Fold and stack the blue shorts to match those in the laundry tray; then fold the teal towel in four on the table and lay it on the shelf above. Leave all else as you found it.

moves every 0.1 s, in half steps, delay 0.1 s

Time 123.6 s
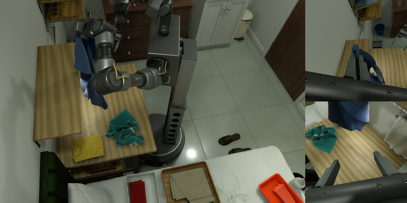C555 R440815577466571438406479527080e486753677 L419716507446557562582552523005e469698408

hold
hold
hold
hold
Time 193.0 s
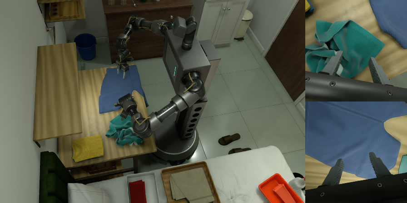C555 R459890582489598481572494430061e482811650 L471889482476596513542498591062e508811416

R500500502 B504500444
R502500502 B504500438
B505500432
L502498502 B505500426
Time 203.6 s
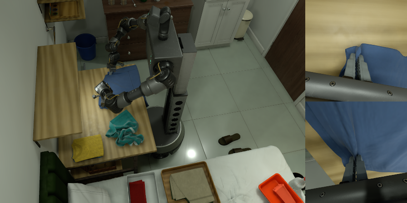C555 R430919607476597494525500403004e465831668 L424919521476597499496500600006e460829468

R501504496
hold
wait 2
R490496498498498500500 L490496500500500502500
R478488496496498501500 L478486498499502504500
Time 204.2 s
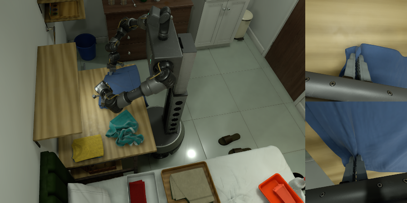C555 R430919606476597494525500403004e465831668 L424919521476597499496500600006e460829468

R458480494491496503500 L460476495499502508495
R448476493489496504500 L449472491498502510500
R441478491491496506500 L441474489500504512500
R437484491494498509500 L437480489500504512500
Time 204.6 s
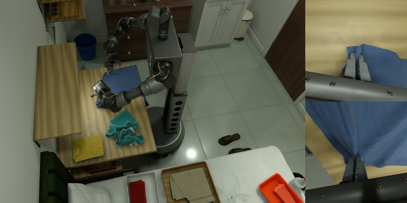C555 R422915605475596488528495404004e463828669 L416915521470595498497501600004e458825467

R435490488494498509500 L435486486500504512500e488478498
R437492487494498509500 L435488488502504513500
R437494487494496509500 L435488488502504513500
R437494487494498509500 L437490487500504512500
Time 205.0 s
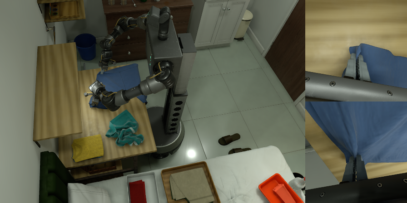C555 R410913603470594484529493405004e461828667 L404912519463593500500500600004e456822467

R437494487494498509500 L438490485500504512500
R438494485495498507500e478494478 L437490487500504512500
R437494487495498507500 L437490487500504512500
R435494486495498507500 L439490487500504512500
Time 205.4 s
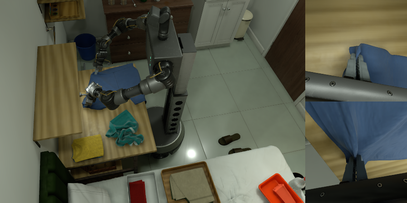C555 R397912601465592480532491406004e457828663 L391910516456590501502500600004e455820469

R438496485495498507500 L440490485500504512500e494490513
R438494485497498508500 L440490485500504512500e493488517
R440496485497498508500 L440492485502504513500
R438496485495498507500 L442492485500504512500
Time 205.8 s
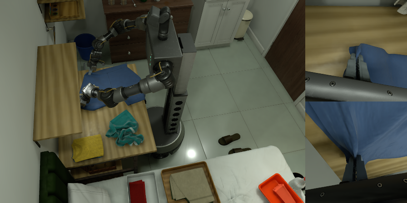C555 R384911598461589476534490406004e452827657 L378908513449586502505500600004e453818472

R438496483495498505500 L442492483500504512500
R440496483495498505500 L444492486500504510500
R452496487497498506500 L454496486501504508500
R467498490497498506500 L467496490499502506500
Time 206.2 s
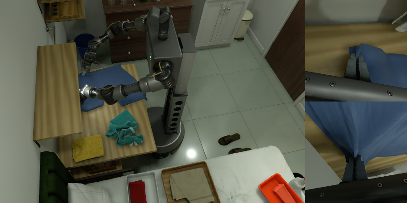C555 R370911595458586472536488407004e446827647 L365906510442581505508500600004e453818481

L485498495499500504500
R496498499
L500498500500500502500
hold
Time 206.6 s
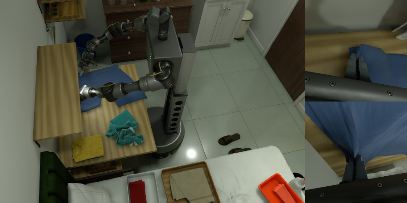C555 R367910594456585471537488408004e446827645 L362906509440580505509501600004e453819483

L500500500
hold
hold
R500500498
hold
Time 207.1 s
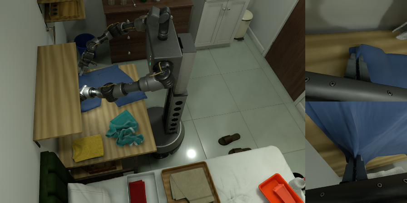C555 R367910594456585471537488408004e446827645 L362906509440580505509501600004e453819483

hold
hold
R503498496500494502500 L509496497500504502500
R503498494499486504500 L519492497499506504500
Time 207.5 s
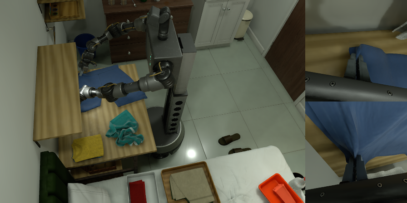C555 R367910593456585471537488408004e446827645 L362906509440580505509501600004e453819483

R508496491499476506500 L530488493497506506500
R510492490499470506500 L538484495497508506500e501484429
R514490492499468508500 L542478495497510508500
R515488497499468508500 L543474500495510507500
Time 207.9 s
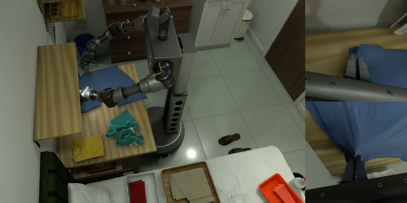C555 R368910592458584465550489414004e446826647 L367904508438578506513503599004e453817470

R517486497499468508500 L542472502495510505500
R517484497501468506500e497480518 L542470504497510508500
R518484501501468506500e495478517 L542468504497510508500
R518482501499466508500 L546468506497510508500
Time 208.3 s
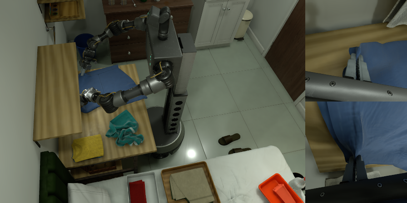C555 R371907591462581456568492428004e446824650 L376898508434575508520507598004e454813457

R520482504497468508500 L543462510497514508500
R521478506497468508500 L546460514497518508500e503470462
R525474509495468507500 L545454518494524509500
R528470511493468505500 L547450519496528509500
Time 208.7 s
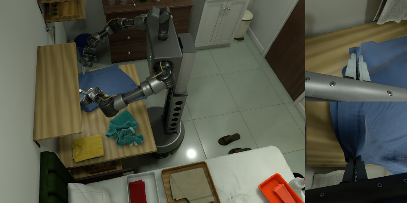C555 R375903592469579447583495445004e446820654 L385891510431571513528511595004e456809448

R528466511493468505500 L549446521496530509500
R530464514493468507500 L549444521496528509500
R528468513492468509500 L547446519496528511500e508462465
R528470513490468508500 L545448518496530509500e508460469
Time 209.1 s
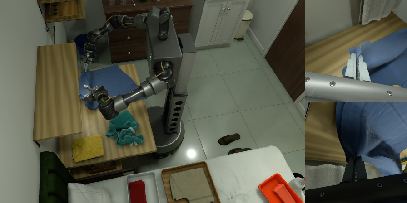C555 R381897594479575437594497465004e447816660 L395880514430567524545516588004e457802440

R525468511490470508500 L543448520496530509500e510464469
R525468511492470511500 L542448518496530509500e512466470
R525470509492470511500 L542450518496528509500
R525472511490470510500 L543452518497528508500
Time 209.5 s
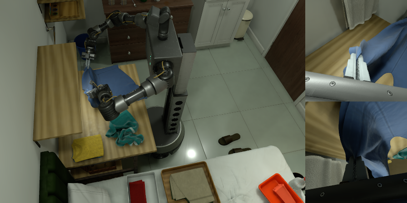C555 R387890596490569429599504489004e448811665 L405868518432562538563523574004e460792432

R528474513490470510500 L547454521497530508500
R530474514492470513500 L551456521496530509500
R532472512491472515500 L557456523494530509500
R534474512491472517500 L560456525494528509500e507472483
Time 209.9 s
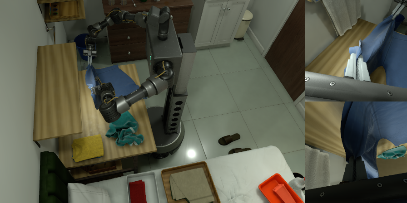C555 R392884599499564423599512509004e449807668 L415859522437560550575529560004e462788427

R538476515491472517500 L562460526494528509500e506476487
R538480517493472517500 L564468528494528511500e506488491
R538488517493472517500 L564480528492528511500e503496492
R538494517495474517500 L566492526492528511500e502506498
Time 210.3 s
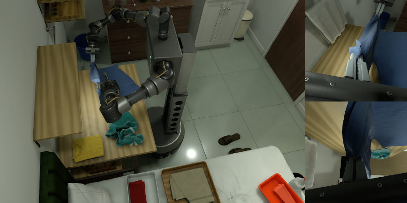C555 R400880602507560420593525527004e451804672 L428851528444558559583537542004e463785425

R538498515496474520500 L566500526490528510500e500512500
R538502515496474520500 L566508528488528510500
R540506517496474520500 L568512529488528510500
R538508517498474522500 L566516528488526510500
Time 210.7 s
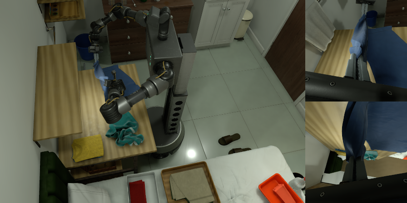C555 R407880604513559420584536541004e453802675 L440851532451558565586545525004e463787426

R538510517498476522500 L566518526488526510500
R538510515498476522500 L566520526488526512500
R536512515498476522500 L566524526487524514500
R536516515498476524500 L564530526485524516500e500558524
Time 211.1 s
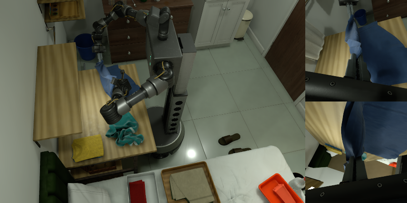C555 R416882608518560422567550555004e456800678 L455855538459560569584554503004e462798430

R536520515498476524500 L562536526485522516500e508572524
R536522515498476524500 L560542525485522518500e523590518
R534526516498476522500 L559548523487522518500e540604513
R532526514498478522500 L555550520487522518500e553606510
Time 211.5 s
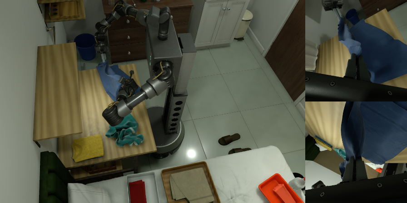C555 R423886611521562425547561564004e458800680 L468863544463563569576563484004e467815434

R530528512498478524500 L553554520485522518500
R528530511498476524500 L551554519485522518500
R526534511498476524500 L549560519485522518500
R525534511500476524500e498500498 L545564518485522518500
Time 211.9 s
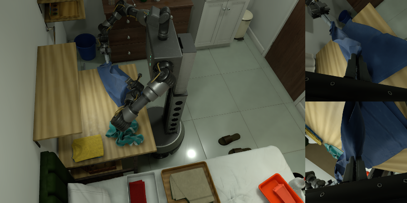C555 R428891613522565427529567568004e459801681 L478873547466565568566568468004e476831435

R525536511500478524500 L542568516485522518500
R523536510500478522500 L540568515485522516500e562558517
R517532507499482518500 L532558512488518512500e544542516
R509524506500488512500 L521540508490512508500e526526513
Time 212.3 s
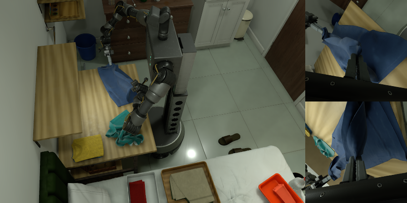C555 R434900615523568431503571571004e459802680 L488888551469568566550571450004e493849439

R506512503501494506500 L509522504495506505500e513512506
hold
hold
hold
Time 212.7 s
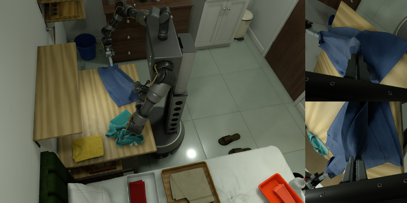C555 R435902616523569432498571571004e459803680 L489892552469569565546571446004e495850440

hold
hold
hold
R500500500
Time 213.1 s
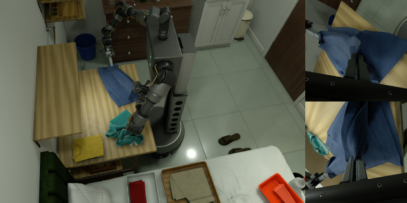C555 R435902616523569432498571571004e459803680 L489892552469569565546571447004e495850440

hold
hold
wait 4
R494490497501506496500 L491482496503496496500
R487480496500512490500 L479462492507490493500
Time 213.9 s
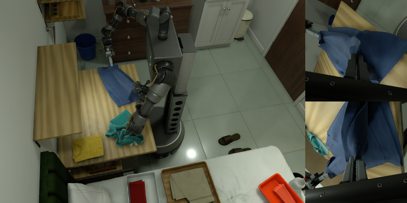C555 R435902616523569432498571571004e459803680 L489892552469569565547571447004e495850440

R479470494501518482500 L466444486512482488500
R475464491500522476500 L457434482515478484500
R472460489500524476500 L449428481517476483500
R470460488500526476500 L447428480517476483500e416408483
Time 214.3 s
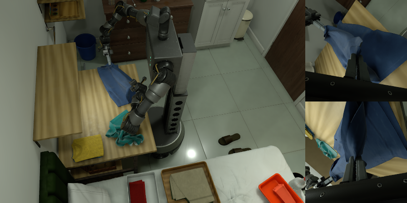C555 R430895614522566428520569569004e458801680 L480878549466566567561570462004e484839436

R468462488503526474500 L445432478518476481500
R468464486503526474500 L441434477516476480500
R464466483503524474500 L440436475516476480500
R464466485503524474500 L438438474516476480500
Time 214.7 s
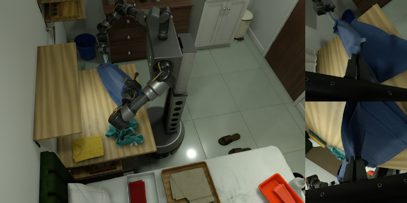C555 R424888612521563425542563565004e458800680 L470866545463563568573565479004e471822433

R462468485503526474500 L434442472516476480500
R460472483502526476500 L432450469514476480500
R459478480502526476500 L425460468513476484500e490412478
R457484480502524480500 L421472465512476488500e502434478
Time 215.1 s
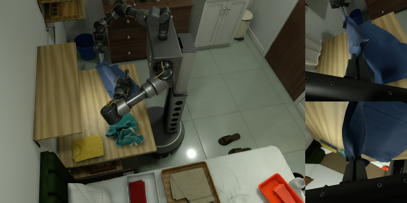C555 R416882608518561423563553557004e455800678 L456855539460561568583556499004e462799430

R453490479501522482500 L415480462512476490500
R451492479501520484500 L415484462509478494500
R451494479503520484500 L413486464509478494500
R453494481503520486500 L421490467509478496500
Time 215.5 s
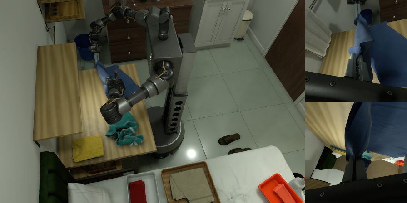C555 R405880604514559421579542545004e450802672 L436851531452559565585549518004e464787425

R468496488502514490500 L445494476505484497500
R491500496500506498500 L481500491500494500500
R517506507499492508500 L528512511495508503500e497510504
R538512517497482516500 L564522528493520507500e496526509
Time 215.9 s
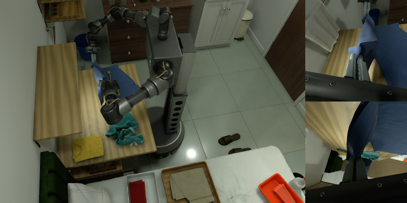C555 R402880602512559420582540542004e449803671 L431851529450558564585548523004e465786424

R547516521499478518500 L581528535490524508500e496540511
R547518521499478518500 L583532533490524508500e497548514
R545518518499476518500 L581538533490524508500e499556516
R543520518498474520500 L578542530488526510500
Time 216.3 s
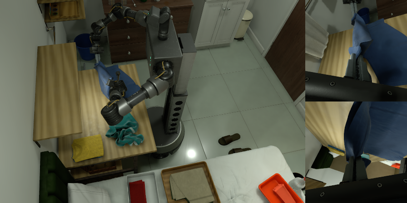C555 R410883606516560422570549552004e452802674 L446857535457560567584554507004e464793426

R540524515498474524500 L570546529487526514500
R536528517498474524500 L562550526485524518500
R534532516498474524500 L559556525484524520500
R530532514497472526500 L557558523484526520500
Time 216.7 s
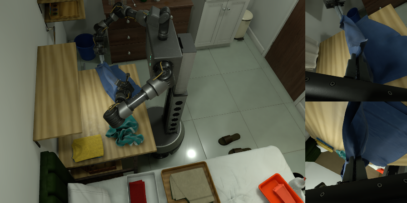C555 R418888609520562424551560562004e454802676 L460867541462562569578562487004e466807430

R530534512497472526500e498498498 L553560520485526518500e527572519
R528532511500474524500 L551560519485526518500e524564523
R528532511500474524500 L551562521483526517500
R528534511499474526500 L549562519481524517500
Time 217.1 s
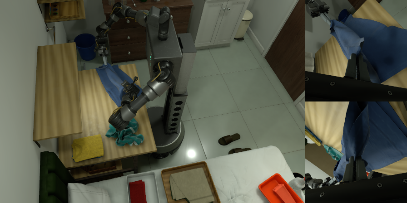C555 R424895612523565428527567569004e454802676 L470879545467565569565568467004e471823433

R526534511501474527500 L547564519481524517500
R526534513502476525500 L547564519483524517500
R526536513502476525500 L549568519483524515500e526552535
R530538512504476523500 L553570522482522511500
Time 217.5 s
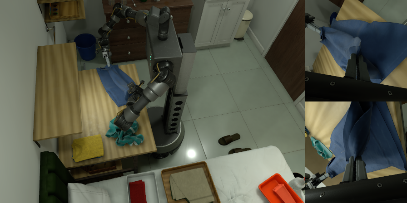C555 R430902614524570432501570572004e454803676 L480892549470569566549570448004e477835439

R528538511507478519500 L553570522482520507500
R528538513507482516500 L553570522485518505500e534550537
R525530511506486511500 L544558516489514504500e542548524
R519520506503490509500 L532540512491510503500e534534516
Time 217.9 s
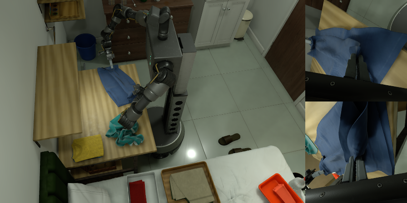C555 R436911617524576439481565573004e455805676 L492908554475575561537565434004e485848448

R510510502501494504500 L517518505e514516511
L506506501
hold
hold
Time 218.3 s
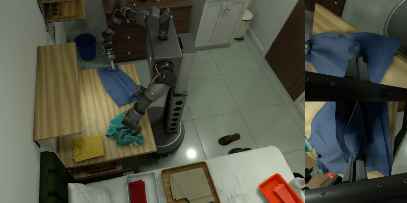C555 R437912617524576440478564573004e455805676 L494910555476576560535564432004e487850449

hold
hold
hold
R504506503503494496500 L504508503501506496500
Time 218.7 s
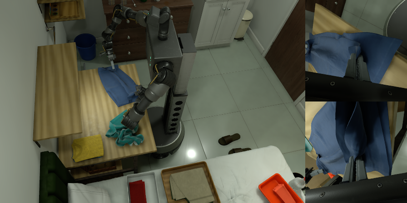C555 R437912617524576440478564573004e455805676 L494910554476576560535564432004e487850449

R508512503504490491500 L508516503504510491500
R509514504506488487500 L510522502504510487500
R509512504507490485500 L510522500504510487500
R508506503 L508514499
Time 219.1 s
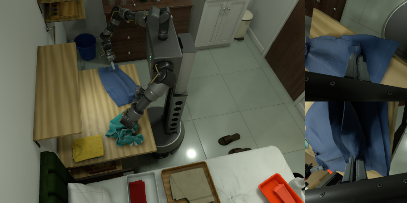C555 R439915618534576445478564574004e450807670 L496914555486576563536564432004e484848449

L504504501501504496500
L502500500
hold
hold
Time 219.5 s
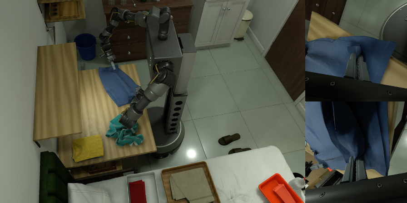C555 R439915618535576445479564574004e450807669 L496915555488576564536563431004e483847449

R500500500500498500512 L500498498500498500512
R500498502500500498522 L501496496502498500522
R497494504 L503494494
R497492506500500500514 L503494492500500500517
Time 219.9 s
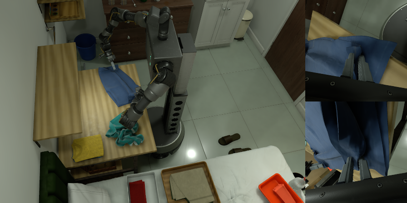C555 R439915618536575445479564574022e450807669 L496914555488576564536564432019e484847449

R494492511 L504492491
R493490517 L507490483
R488484530502500502500 L513484472498500502500
R487476540505502505510 L517476460494498501509
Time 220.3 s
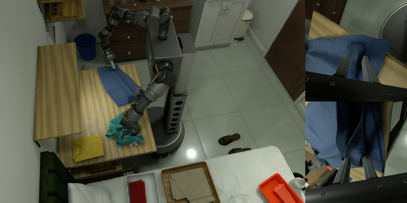C555 R438913621536576445479564574028e450806670 L497913552488576564536563432029e484846446

R486460546508502510500 L515460450487498502500
R490446545512502514512e530452550 L510448447481496503508e473464481
R503446527514502513500 L493446462479496502500e439450511
R518452503513502506500 L477452482482496501500e411440545
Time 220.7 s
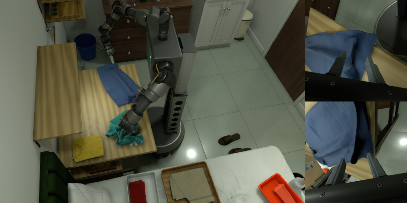C555 R436903630528583451475555579050e455796679 L499903541485582555537556426046e480839441

R522458490511500504500 L467458492482496499500e386424581
R527460485514500503512 L461460491482494499508e364392624
R533462475515502505500 L449462489480494500500e362358656
R538464470515502505508 L444466486478494500505
